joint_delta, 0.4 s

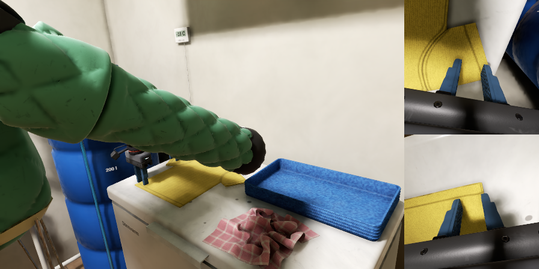R joints 60 5 -91 97 -121 89 -88, 563 247 19, 0 0 -100, 0 100 0, 31. L joints 89 46 -121 94 -94 58 -131, 787 316 20, 0 0 -100, 0 100 0, 32. Torso joints 827. Base. Camera 54 -635 504, 66 68 -31, 69 -72 -10

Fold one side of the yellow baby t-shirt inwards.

R498500498497498496499500 L496498500497498497500500 B500500500
